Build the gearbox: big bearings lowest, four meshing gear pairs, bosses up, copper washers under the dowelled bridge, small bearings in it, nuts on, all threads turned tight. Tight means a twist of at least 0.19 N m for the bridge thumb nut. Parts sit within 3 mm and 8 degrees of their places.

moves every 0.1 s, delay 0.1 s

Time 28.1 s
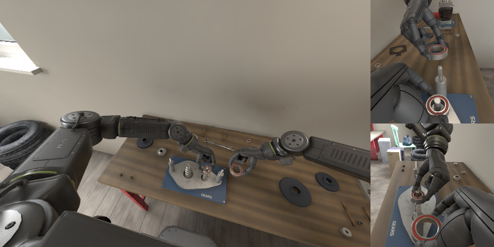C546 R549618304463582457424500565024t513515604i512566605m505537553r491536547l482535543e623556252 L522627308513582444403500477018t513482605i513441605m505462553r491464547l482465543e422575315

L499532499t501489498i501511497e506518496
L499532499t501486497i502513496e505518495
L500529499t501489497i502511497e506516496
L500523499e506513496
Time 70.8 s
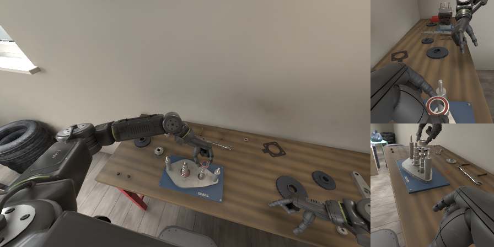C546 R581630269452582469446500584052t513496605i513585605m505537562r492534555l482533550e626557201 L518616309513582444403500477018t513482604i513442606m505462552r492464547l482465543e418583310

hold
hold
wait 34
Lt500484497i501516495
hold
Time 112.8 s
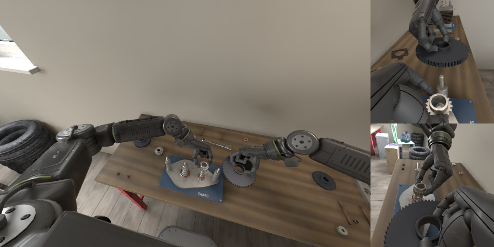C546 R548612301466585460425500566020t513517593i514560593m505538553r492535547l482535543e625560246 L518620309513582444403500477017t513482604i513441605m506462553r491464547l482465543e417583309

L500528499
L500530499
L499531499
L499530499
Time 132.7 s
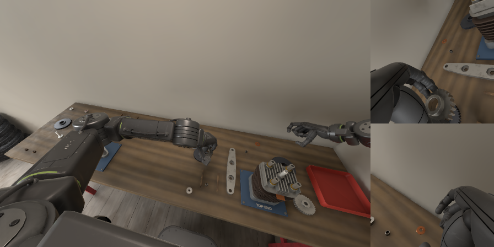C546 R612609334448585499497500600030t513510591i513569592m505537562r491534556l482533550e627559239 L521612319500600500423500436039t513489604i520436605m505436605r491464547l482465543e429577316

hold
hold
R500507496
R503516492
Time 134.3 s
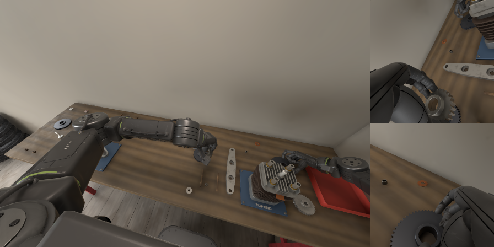C546 R619644322448585499497500600030t513510591i513569592m505537562r491534556l482533550e625573237 L521612319500600500423500436039t513489604i520436605m505436605r491464547l482465543e428577316

hold
hold
R499504499
R499510498500499500500
R499514498
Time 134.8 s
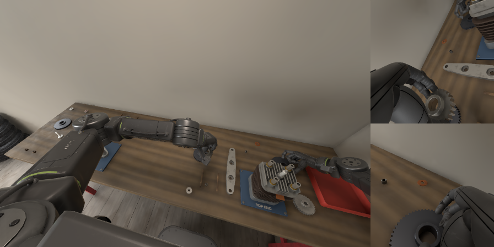C546 R619645323448585499497500600030t513510591i513569592m505537562r491534556l482533550e625573238 L521612319500600500423500436039t513489604i520436605m505436605r491464547l482465543e428577316

R499514498t500502500i500498500
R499510499t501505500i501495500
Re497508501
R499502499t501505500i501495500
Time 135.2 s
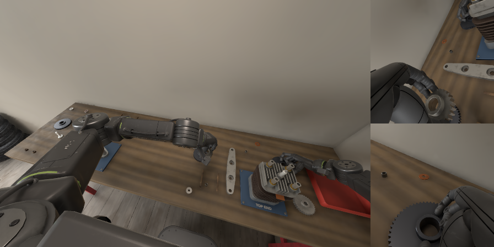C546 R619650322447585498496500600026t513512591i513566592m505537562r491534556l482533550e624576239 L521612319500600500423500436039t513489604i520436605m505436605r491464547l482465543e428577316

Ri500495500
Rt499498500i500495500
Ri500495500
Rt499503499i500496499
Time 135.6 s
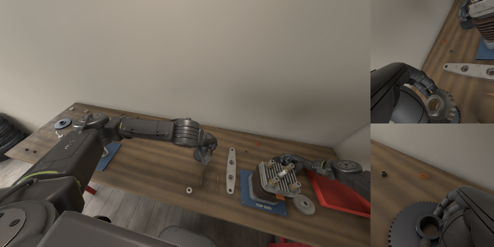C546 R619650323448585498496499600022t514514591i514561591m505537562r491534556l482533550e624577239 L521612319500600500423500436039t513489604i520436605m505436605r491464547l482465543e429577317

Rt500514497i502488496m500500498r500500498l500500498
Rt501523493i504481491m500500497
Rt501525492i504479489r500500497l501500498
R498495500t501525491i504477487m500500497l501501498
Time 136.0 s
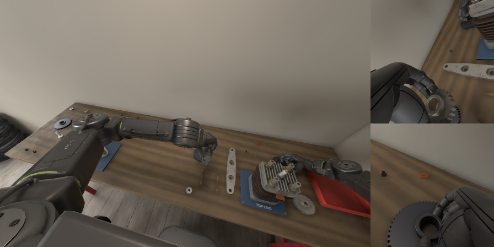C546 R619650322448585498496500600020t515516590i516560591m505537560r491533554l482533548e623577239 L521612319500600500423500436039t513489604i520436605m505436605r491464547l482465543e429577317

R497486500t501526490i502476486r500500498
R498471500501498499500m500500497r500500498l500500498
R499452499501496499500r500500498l500500498
R498438499501494500500
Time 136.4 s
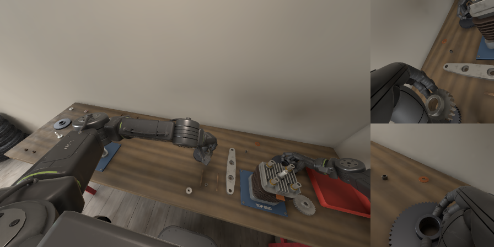C546 R618645322448585498495500600020t513516591i515560592m505537557r491533551l482533546e624575237 L521612319500600500423500436039t513489604i520436605m505436605r491464547l482465543e428577316

R497428499500493500500t504526488m500500498r500500498l500501498
R496426500500492500500
R496425501500491500500
R494427501500490500500m500500498r500501498l500501499e503478502
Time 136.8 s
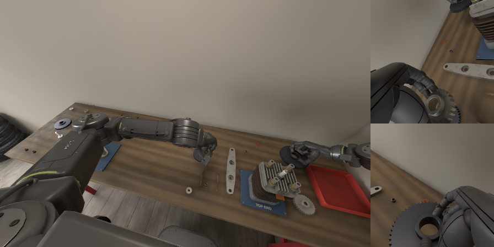C546 R618623322449586494487500599019t513516591i515560592m505537555r492533549l482534544e627567233 L521612319500600500423500436039t513489604i520436605m505436605r491464547l482465543e428577316

R492427501500489501500e502479507
R488428501500489501500
R484428501500489500500
R475434503500488500500
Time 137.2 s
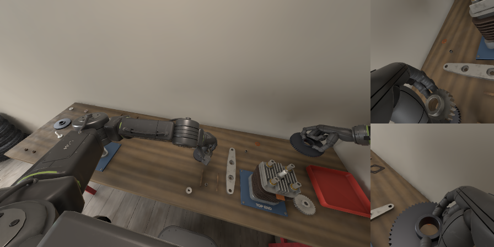C546 R615599323450585487475500597019t514517592i515560592m505537553r492534548l482535543e628559234 L521612319500600500423500436039t513489604i520436605m505436605r491464547l482465543e428577316

R463445505500488500500m500501499r500501499 Lt500481497i500510498m500509497
R449462508500488500500
R438480509500488500500
R432494510500489500500e495498523
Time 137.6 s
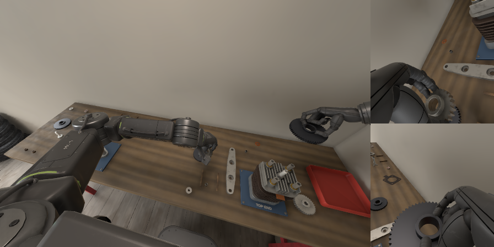C546 R603583324452586480462500592020t514517592i515560592m505538552r492535547l482535543e627555238 L521612319500600500423500436039t512489604i521437605m505437605r491464547l482465543e428577316

R431503509500489500500
R431508509500489501500
R432514509500489501500
R434522509500490501500 Lt503480497
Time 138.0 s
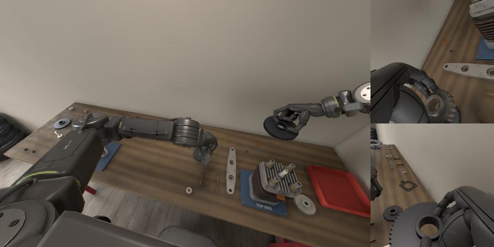C546 R581584328455586474450500587020t514517592i515560592m505538552r492535547l482535543e626555245 L521612319500600500423500436039t512489604i521437605m505437605r491464547l482465543e428577316

R438530509500490500500
R446539508500491500500
R456549506500491500500e484519527
R468551504501492500500
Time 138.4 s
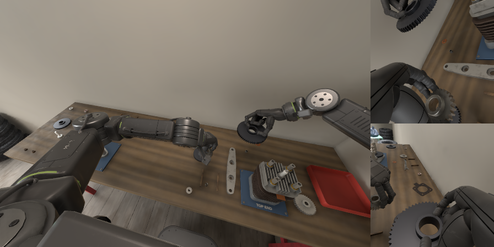C546 R561595330459585468440501580020t514517592i515560592m505538552r492535547l482535543e621559256 L521612319500600500423500436039t513489605i521437605m505437605r491464547l482465543e429577316

R481547501501494500500
R491534500501496500500
R497518499
Rt504526487r500501500
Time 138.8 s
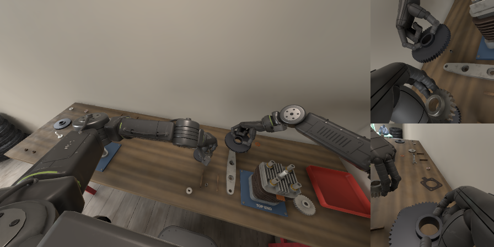C546 R555611331461585466435500576020t514517592i515560592m505538552r492535547l482535543e617567261 L521612319500600500423500436039t513489605i521437605m505437605r491464547l482465543e429577316

hold
R499498499
hold
hold
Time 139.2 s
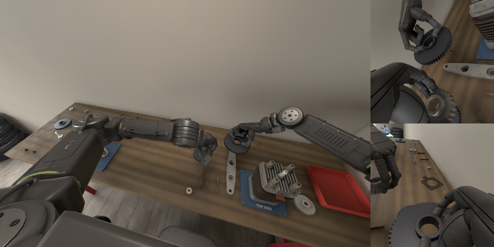C546 R555612331461585466435500576020t515517592i515561592m505538552r492536547l482535543e617568261 L521612319500600500423500436039t513489605i521437605m505437605r491464547l482465543e429577316

B500504500
B499511500
B498519500
B498527500
B498535500
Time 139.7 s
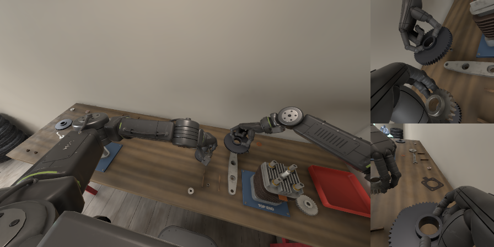C546 R554612331460585466435500576020t515517592i515561592m505538552r492536547l482535543e615568261 L520612319500600500423500436039t513489605i521437605m505437605r491464547l482465543e427577316

B497543500
B496549500
B496555500
B495560500
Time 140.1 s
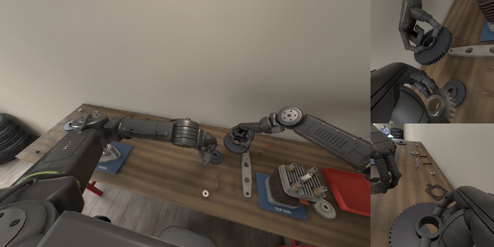C546 R554612331461585466435500576020t515517592i515561592m505538552r492536547l482535543e616568261 L520612319500600500423500436039t513489605i521437605m505437605r491464547l482465543e427577316

B495565500
B495569500
B495572500
B494574500
